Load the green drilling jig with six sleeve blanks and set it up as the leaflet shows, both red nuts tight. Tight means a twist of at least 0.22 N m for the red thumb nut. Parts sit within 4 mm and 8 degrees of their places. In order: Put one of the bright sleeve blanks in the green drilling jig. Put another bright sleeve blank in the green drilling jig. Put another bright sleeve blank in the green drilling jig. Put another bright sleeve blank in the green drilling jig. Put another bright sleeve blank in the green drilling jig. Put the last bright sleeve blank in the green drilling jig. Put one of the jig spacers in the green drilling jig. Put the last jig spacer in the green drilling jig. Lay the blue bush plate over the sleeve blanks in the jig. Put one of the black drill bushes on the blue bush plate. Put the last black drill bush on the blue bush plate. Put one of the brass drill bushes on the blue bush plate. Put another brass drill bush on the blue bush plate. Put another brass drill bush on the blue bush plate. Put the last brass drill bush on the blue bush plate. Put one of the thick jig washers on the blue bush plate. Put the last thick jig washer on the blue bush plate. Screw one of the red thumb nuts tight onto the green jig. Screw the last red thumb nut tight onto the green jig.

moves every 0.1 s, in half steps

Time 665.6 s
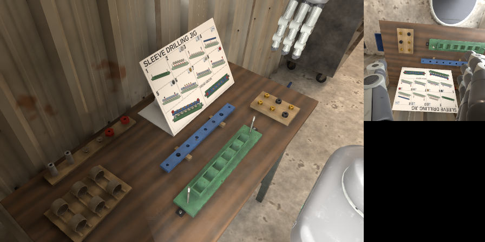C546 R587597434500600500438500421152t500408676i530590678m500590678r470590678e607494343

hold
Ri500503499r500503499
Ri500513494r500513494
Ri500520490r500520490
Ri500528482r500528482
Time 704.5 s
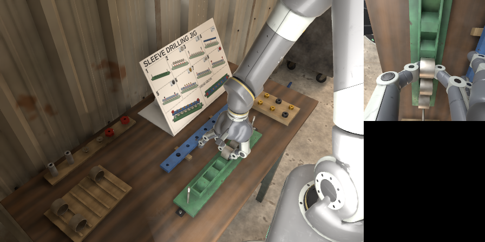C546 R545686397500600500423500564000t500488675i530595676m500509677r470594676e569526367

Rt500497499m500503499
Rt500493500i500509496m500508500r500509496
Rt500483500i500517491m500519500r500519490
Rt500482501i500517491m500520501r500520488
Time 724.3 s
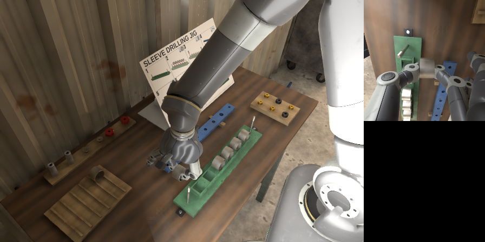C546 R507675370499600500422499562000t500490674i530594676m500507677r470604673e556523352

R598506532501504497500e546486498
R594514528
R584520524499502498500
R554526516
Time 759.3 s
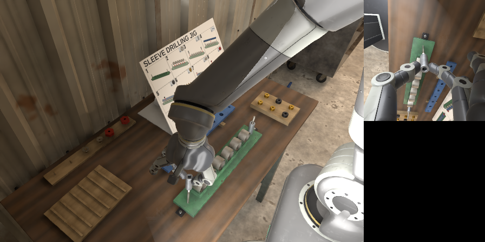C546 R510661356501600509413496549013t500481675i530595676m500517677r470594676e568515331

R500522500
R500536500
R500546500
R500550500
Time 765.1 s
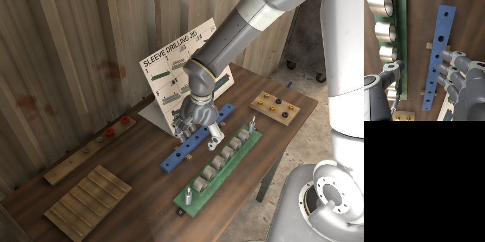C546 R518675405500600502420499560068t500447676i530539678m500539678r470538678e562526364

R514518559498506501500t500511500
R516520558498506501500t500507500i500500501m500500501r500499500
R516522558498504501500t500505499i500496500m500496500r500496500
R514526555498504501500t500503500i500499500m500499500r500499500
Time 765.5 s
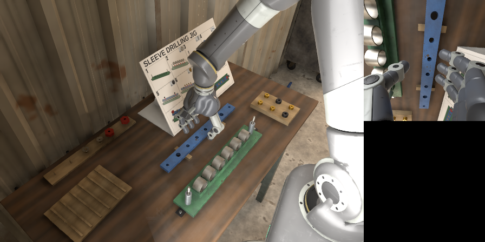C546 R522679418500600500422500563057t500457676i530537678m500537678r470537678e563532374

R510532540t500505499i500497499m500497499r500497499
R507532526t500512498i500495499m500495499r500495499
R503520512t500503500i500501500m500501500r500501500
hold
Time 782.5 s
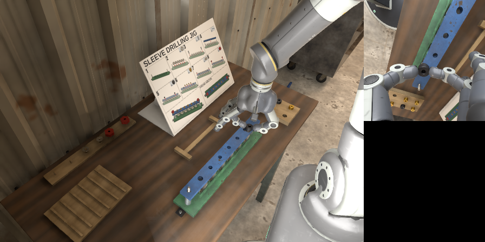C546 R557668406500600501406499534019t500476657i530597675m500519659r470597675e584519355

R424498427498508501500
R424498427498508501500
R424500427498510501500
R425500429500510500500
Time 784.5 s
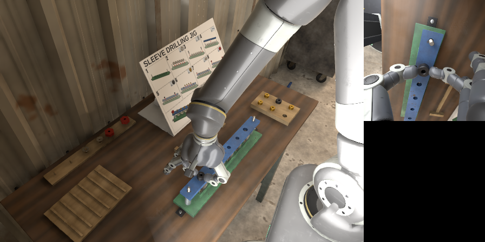C546 R519678367500600500413500549019t500476657i530597675m500519659r470597675e562521351

R500514500
R500510500
hold
hold
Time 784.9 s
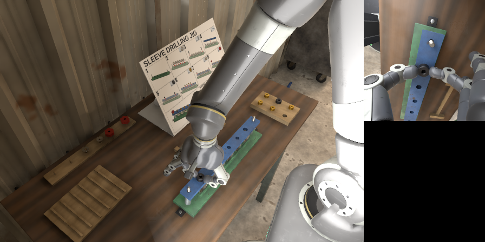C546 R519679367500600500413500549019t500476657i530597675m500519659r470597675e560522353

Rm500496499
Rt500501500m500499500
Rt500499500m500501500
Rt500498500m500502500
Rt500496500m500503500
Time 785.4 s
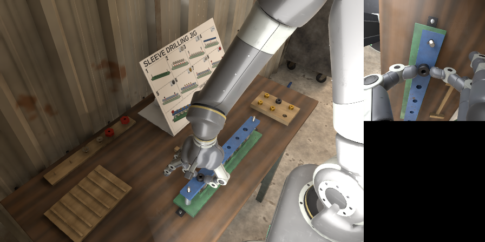C546 R519679367500600500413499549022t500475658i530597675m500520660r470597675e560522353

Rt500495500m500504499
Rt500495500i500513492m500506500r500513493
Rt500497500i500517490r500516491
Rt500499500i500522486r500521487
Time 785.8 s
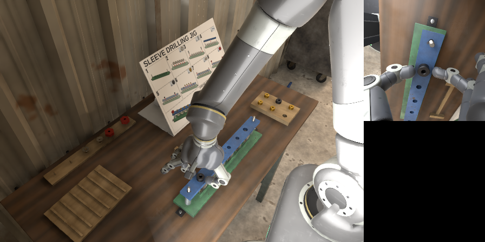C546 R519679367500600500413499549031t500471657i530606670m500525660r470606670e560522353

Ri500516488r500516489
Ri500510492r500511492
R500498500i500505496r500506495
R501496502r500503497
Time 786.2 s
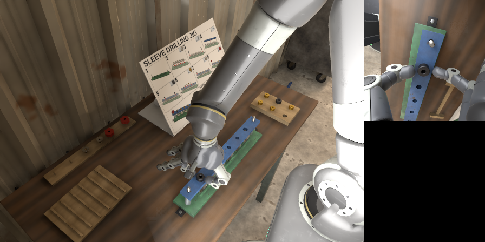C546 R519679367500600500413499549032t500471657i530621660m500526660r470623659e560522353

R505482504i500505496r500502498
R510468513500502500500
R531468535500510500500
R551476558500516500500i500501499
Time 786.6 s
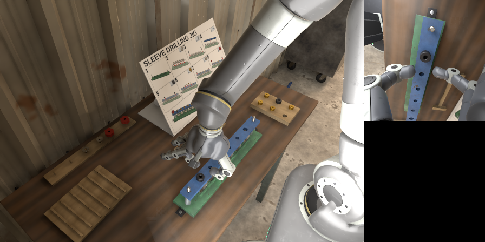C546 R523673373499600501415499553032t500471657i530623658m500526660r470624657e567519349

R563488574500518500500
R569494580500520500500
R570496582499522498500
R571498583499522498500
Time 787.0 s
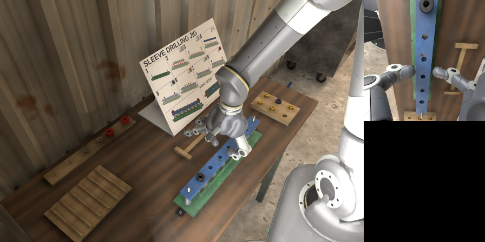C546 R538672392499600500425499566032t500471657i530623659m500526660r470624657e574519352

R570500582502522499500
R569500580502522499500
R570500582502522499500e531512535
R571502583501522497500
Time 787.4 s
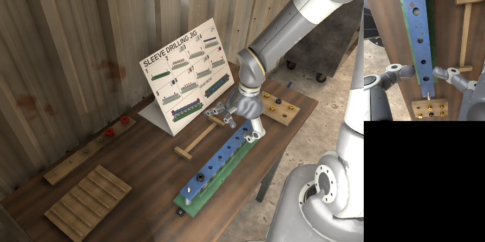C546 R554672410499600500437500578032t500471657i530623659m500526660r470624657e580521359

R572502581501520497500
R571502579502520499500
R571506579502522499500
R572510581500522500500
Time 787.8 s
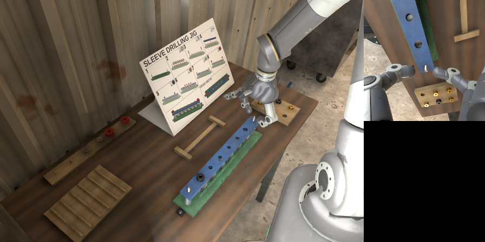C546 R570673428500600500451500587032t500471657i530623659m500526660r470624657e586525368

R569514580500522500500
R571516579502524499500
R570516577502522499500
R570518577502522499500
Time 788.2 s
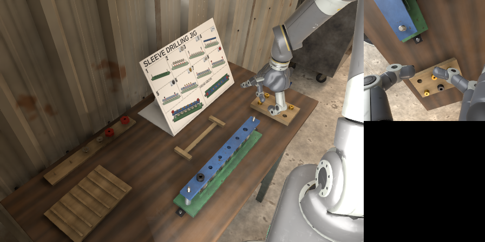C546 R585677447500600499467501594032t500471657i530623659m500526660r470624657e591533380

R571522579502524499500e532544546
R568524578502522499500
R569528575502522499500
R563532570502520499500
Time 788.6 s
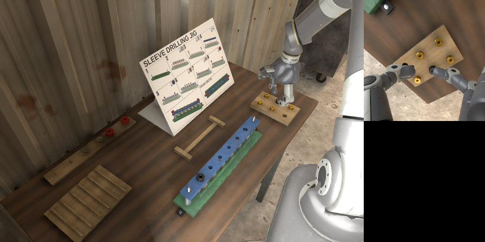C546 R600683464500600499485501599032t500471657i530623659m500526660r470624657e598545391

R544536550503514501500
R525534530503508501500
R510520513502504499500
hold
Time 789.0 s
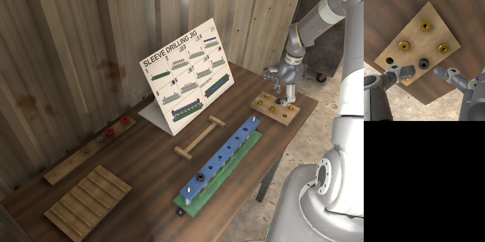C546 R606688470500600499490501600032t500471657i530623658m500527660r470624657e601553398

hold
hold
R497512499
R497522499502500499500
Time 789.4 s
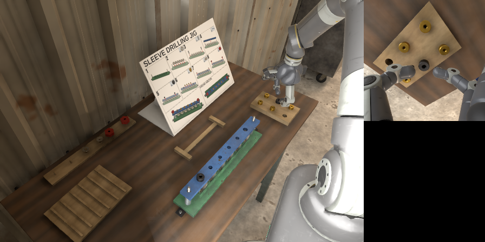C546 R605690470500600500490500600032t500471657i530623658m500527660r470624657e600553398

R500522500
R500516500
R500516500
R500514500
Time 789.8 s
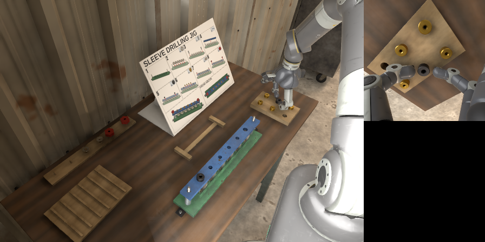C546 R605694470500600500490500600032t500471657i530623658m500526660r470624657e600556400

R500508500
Rm500501501
Rt500500501
hold
Rt500504501m500497501
Rt500505501m500496501
Rt500505500
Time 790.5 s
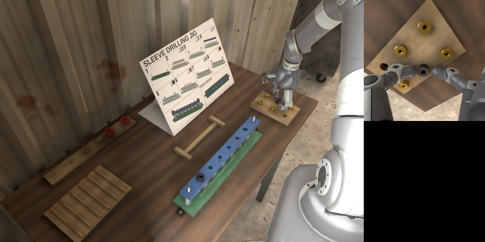C546 R605694470500600500490500600028t500473658i530623658m500525660r470624657e600556400

Rt500504500m500495500
Rm500495500
Rt500498500m500495500
Rm500495500
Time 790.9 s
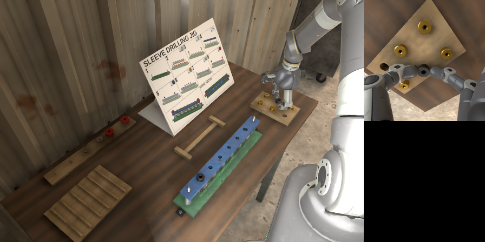C546 R605694470500600500490500600021t500475658i530623658m500519660r470624657e600556400

Rt500500499i500501499m500499499
Rt500503499i500498502m500497498r500494505
Ri500493505r500493506
R501500497t500504500i500491507m500496499r500492506
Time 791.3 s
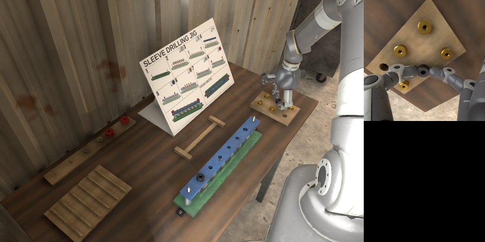C546 R605695470500600500490500600020t500475657i530618663m500519659r470619661e600556400

R502492499i500492506r500492506
R500482500i500496503r500492506
R499474498t500503499m500495498r500492505
R495472496500498500500t500504499i500501499r500492505
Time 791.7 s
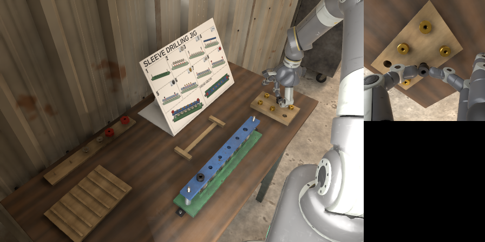C546 R605690470500600500490500600019t500476658i530608670m500519660r470610668e600554398

R481462481500492500500r500492505
R466452462500486500500i500501499r500492505
R451450445500482500500m500494498r500492504
R444456438498478501500r500493503
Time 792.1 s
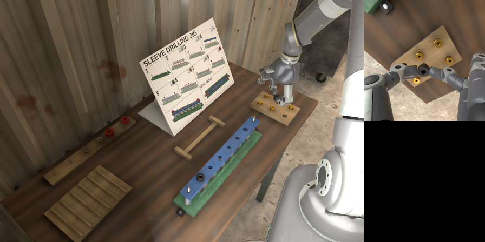C546 R598682462500600501481499598019t500477658i530605672m500519660r470602673e597544391

R441460433498476501500
R438462432498476501500e483450448
R437464430497478499500e484456449
R437468430497478499500
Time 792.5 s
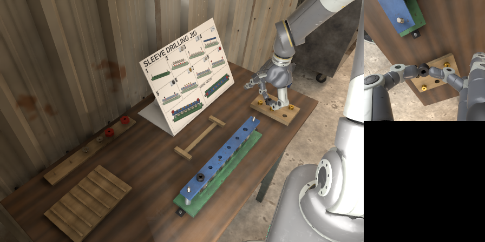C546 R583672445500600501461499592018t500477658i530605672m500518660r470597675e593532378

R437472430498476501500
R436474429498476501500
R435482427498476501500
R436494429498476501500
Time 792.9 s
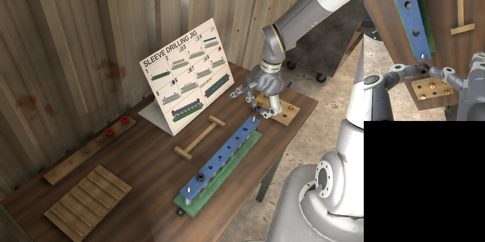C546 R569668428500600501445499583018t500477658i530605672m500518660r470597675e588524366

R439510434497478499500
R450522444497482499500
R467532464498488501500
R485534483
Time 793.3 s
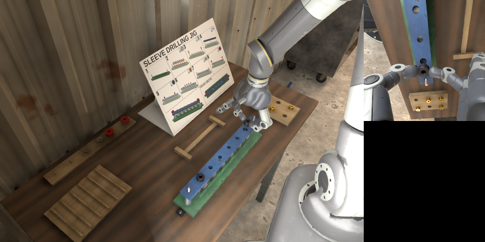C546 R560673418500600500435500576018t500477658i530605672m500518660r470597675e583523364

R497522495
hold
R500500500
hold
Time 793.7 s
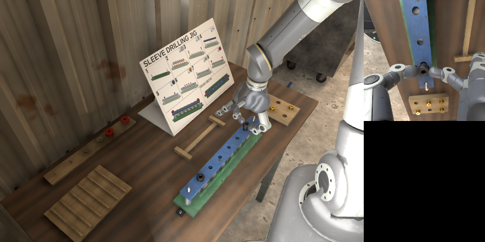C546 R560675418500600500435500576018t500477658i530605672m500518660r470597675e583524366

hold
R502504499
R503508498
R502510499
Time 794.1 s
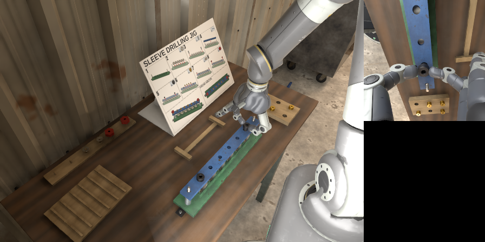C546 R560676418500600500435500576018t500477658i530605672m500518660r470597675e583525367

R500512500
R500514500
R500514500
R501508502
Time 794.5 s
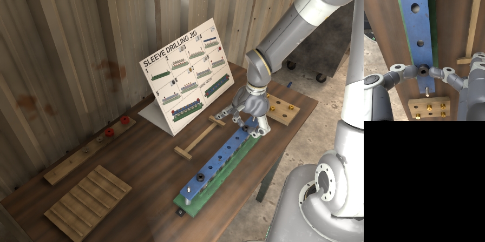C546 R560679418500600500435500576018t500477658i530605672m500518660r470597675e582526370

R500502500
hold
hold
Rt500502498i500504498m500496498
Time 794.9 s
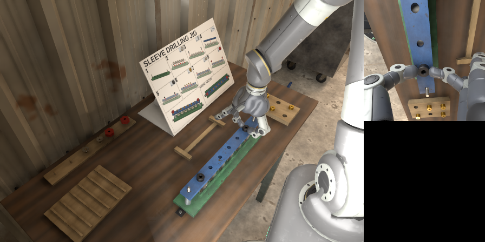C546 R560679418500600500435500576018t500477658i530605672m500518660r470597675e582526370

Rt500501500i500501499m500499500
Rt500499500i500499500m500501500
Rt500498500i500499501m500502500
Rt500496500i500496503m500503500
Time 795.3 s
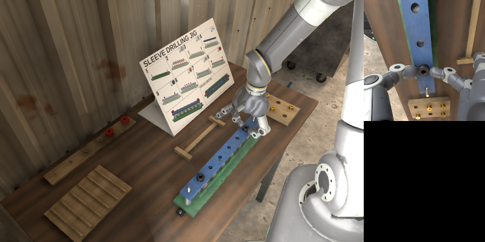C546 R560679418500600500435500576022t500475658i530605672m500520660r470597675e582526370

Rt500495500m500504499
Rt500495500i500510494m500507500r500513493
Rt500497500i500511493m500505500r500516491
Ri500517488r500521487
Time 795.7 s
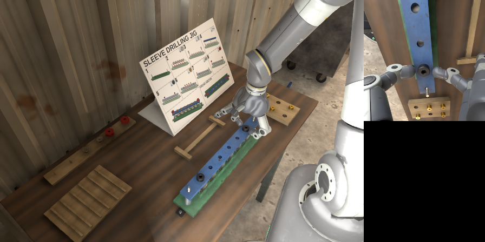C546 R560679418500600500435500576032t500471658i530612668m500526660r470609668e582526370

Ri500509493r500516489
Ri500505496
Ri500505496r500506495
R501496502r500504497
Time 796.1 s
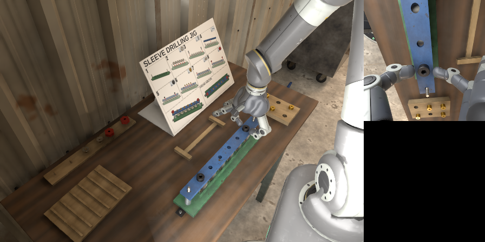C546 R560679418500600500435500576033t500470658i530617663m500527660r470622659e582526370

R503482505i500505496
R509468511500502500500i500505495
R527468530500508500500i500505496
R543476556500514500500
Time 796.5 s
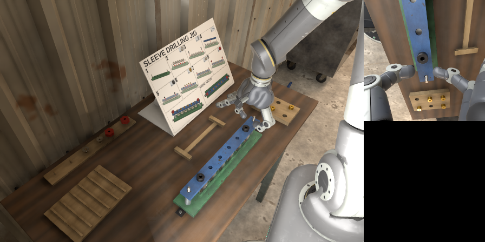C546 R564673423500600501438499579033t500470658i530621661m500527660r470625657e584525367

R551490574500520500500i500503497
R555502584500522500500i500504496e527526545
R550514587500524500500e526536555
R545522590500524500500
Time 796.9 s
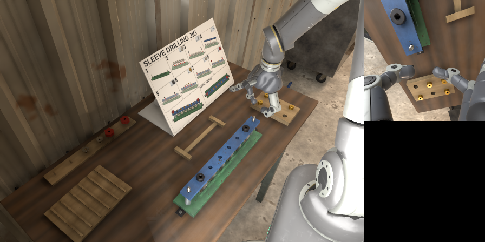C546 R576674442499600500453500588033t500470658i530621661m500527660r470625657e589530376

R539530589500522500500
R536534588502522499500
R535536586502522499500
R532540581502520499500
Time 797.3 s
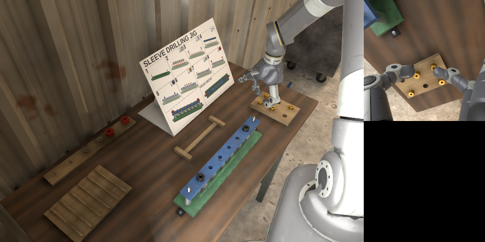C546 R584682462500600499469501595033t500470658i530621660m500527660r470625657e592542390

R522542557503514498500
R511538531504508500500
R504520511503504501500
hold
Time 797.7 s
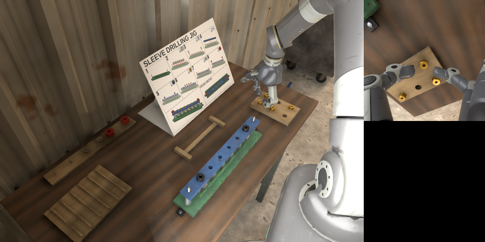C546 R586689468500600499475500597033t500470658i530621660m500527660r470625657e592551397

hold
hold
R497500499
hold
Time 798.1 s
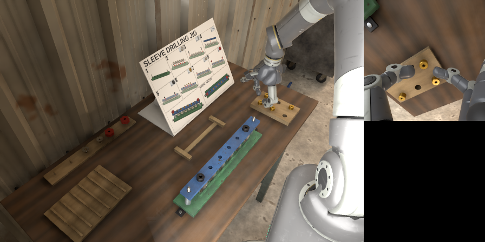C546 R586689468500600500475500597033t500470658i530621660m500527660r470625657e592551397

R497500499
hold
hold
hold
R500510500
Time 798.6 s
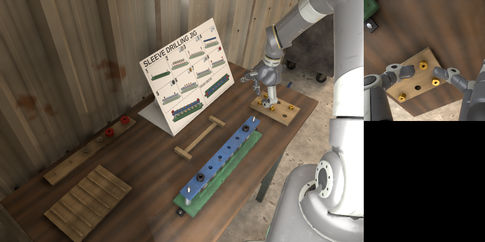C546 R586689468500600500475500597033t500470658i530621660m500527660r470625657e592551397

R500520500
R500522500
R500518500
R500516500
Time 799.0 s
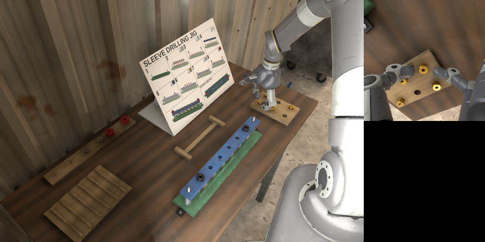C546 R586693468500600500475500597033t500470658i530621660m500527660r470625657e592553399

R500514500
R500508500
hold
Rt500501500
hold
Rt500504500i500504496m500496500
Rt500505500
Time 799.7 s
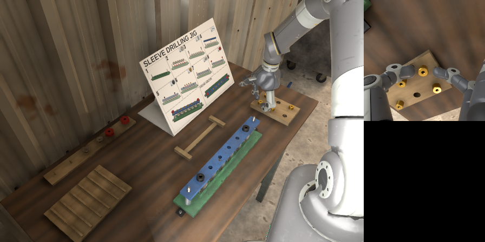C546 R586694468500600500475500597032t500471658i530621660m500526660r470625657e592554400

Rm500496500
Rm500496500
Rt500503501m500496501
Rm500496501
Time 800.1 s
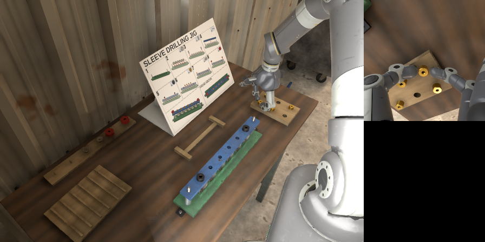C546 R586694468500600500475500597023t500475657i530620661m500521659r470625657e592554400

Rt500503501m500496501
Rt500504500m500495500
Rt500504500m500495500
Rt500499500m500499500
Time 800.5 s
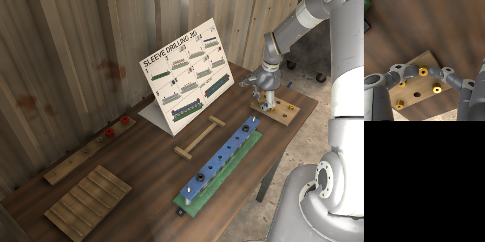C546 R586694468500600500475500597016t500477658i530620661m500517660r470625657e592554400

Rt500501499i500503497m500497498r500499501
Rt500502498i500499501m500495497r500494505
Ri500495504r500492507
R500494500t500503499i500494505r500492507
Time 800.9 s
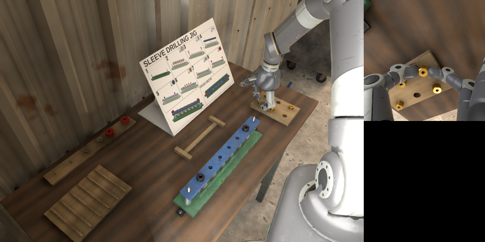C546 R586694468500600500475500597016t500477657i530617664m500516659r470619662e592554400

R500482500i500493505r500492506
R499474498i500494504r500492506
R496468493
R483458475500496500500t500503499i500495503m500495499r500493504
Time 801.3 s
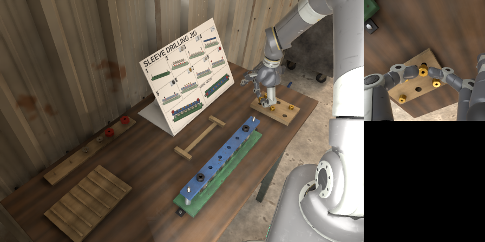C546 R585688467500600500474500597016t500477657i530610669m500516659r470611668e592551397

R466448455500492500500i500494504r500496503
R453448437500490500500i500494504r500496502
R448452429499488498500i500495503r500496502e484444446
R446458425497488499500i500498501r500499501e483450445
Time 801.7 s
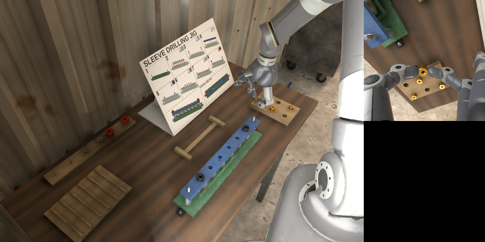C546 R575677453500600501466499594015t500477657i530603673m500516660r470605672e588538386

R445462423498488501500m500495497r500497502e480454444
R443468420498488501500i500499500
R442474418497488499500i500498501r500502498
R443484417497488499500
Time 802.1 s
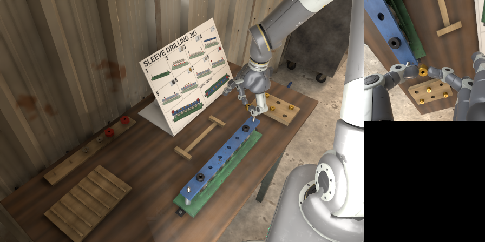C546 R562671434500600501458499591015t500477657i530602673m500516660r470600675e583528373

R442488416498488501500i500497501m500495498
R444492415498488501500
R446494414497488499500
R444496415497488499500i500498501
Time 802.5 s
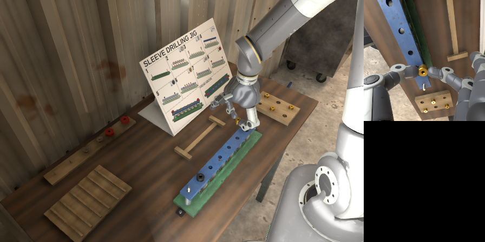C546 R550669415500600500449500586015t500477657i530599674m500516660r470603674e579522362

R444496415500488500500
R444496415500488500500
R443498413498488501500
R442502416498488501500
